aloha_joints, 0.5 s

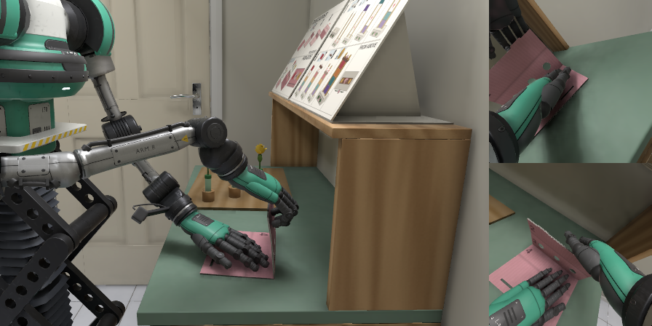R joints 27 35 -39 102 34 -59 34, 505 -106 853, -5 23 -97, 98 19 0, 0, tips 64 96 80, 23 80 104, 4 84 111, -13 78 106, -31 68 91. L joints 18 10 -61 83 -22 -44 55, 425 -93 723, 23 -10 -97, -89 37 -25, 31, tips 55 -104 75, 27 -144 96, 4 -155 100, -18 -146 97, -40 -123 85. Torso joints 313. Base. Camera 504 -777 1136, -4 97 -24, 100 4 1
[0.318, 0.175, -1.070, 1.457, -0.381, -0.770, 0.955, 0.32, 0.055, -0.104, 0.075, 0.027, -0.144, 0.096, 0.004, -0.155, 0.100, -0.018, -0.146, 0.097, -0.040, -0.123, 0.085, 0.467, 0.613, -0.673, 1.778, 0.601, -1.038, 0.594, 0.00, 0.064, 0.096, 0.080, 0.023, 0.080, 0.104, 0.004, 0.084, 0.111, -0.013, 0.078, 0.106, -0.031, 0.068, 0.091, 0.313, 0.000, 0.000, 0.000]

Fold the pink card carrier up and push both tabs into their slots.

[0.337, 0.186, -1.078, 1.484, -0.305, -0.821, 0.911, 0.14, 0.056, -0.103, 0.075, 0.027, -0.140, 0.101, 0.006, -0.145, 0.111, -0.018, -0.141, 0.102, -0.039, -0.123, 0.085, 0.683, 0.367, -0.731, 1.234, 0.657, -0.873, 0.382, 0.00, 0.064, 0.096, 0.080, 0.023, 0.079, 0.104, 0.004, 0.084, 0.111, -0.013, 0.078, 0.105, -0.031, 0.068, 0.091, 0.313, 0.000, 0.000, 0.000]
